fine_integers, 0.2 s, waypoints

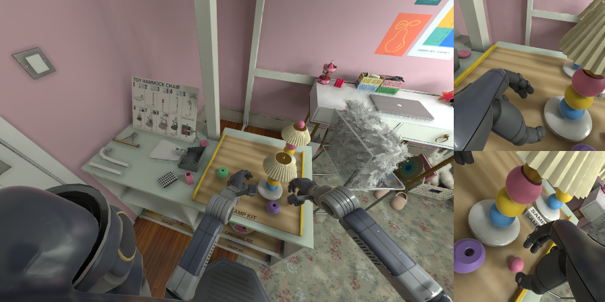R 459 -140 64, 0 0 -100, 95 32 0, 42, tips 15 18 124, 24 75 126, 6 75 125, -10 40 66, -22 39 59. L 442 38 87, 39 -55 -74, -87 -49 -8, 58, tips 15 -10 124, 23 -83 126, 6 -83 125, -10 -40 66, -21 -39 59. Base. Camera 93 36 677, 63 20 -75, 31 -95 1
45854,-14031,6357,-18277,-25517,-15,4194,1493,1822,12437,2381,7543,12553,625,7488,12540,-1012,3997,6559,-2153,3885,5932,44220,3756,8673,22994,-13868,9489,5783,1505,-1046,12440,2335,-8349,12561,646,-8309,12511,-978,-4001,6632,-2132,-3899,5930,0,0,0

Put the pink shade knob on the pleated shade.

45825,-14045,3701,-18288,-25515,-7,2290,1492,2925,12437,2381,6379,12553,625,6377,12540,-1012,3997,6659,-2156,3935,5979,44224,3742,8676,22995,-13869,9488,5822,1508,-1063,12438,2359,-8297,12561,648,-8259,12508,-967,-4010,6606,-2058,-3931,5913,-13,18,-2
